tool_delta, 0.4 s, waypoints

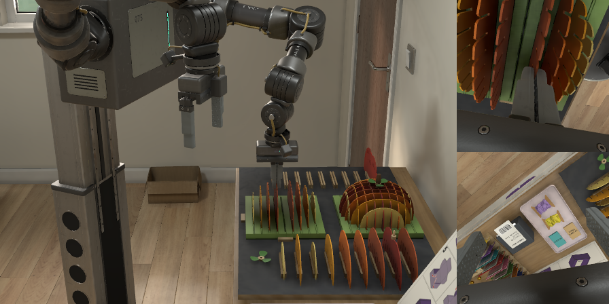R -54 439 1157, 0 100 0, 42 0 91, 110. L 121 761 1587, 0 100 0, -100 0 2, 1. Base. Camera 888, -1 39 92, 100 2 0

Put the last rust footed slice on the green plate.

R500500500 L501500515501500500499 B500500500
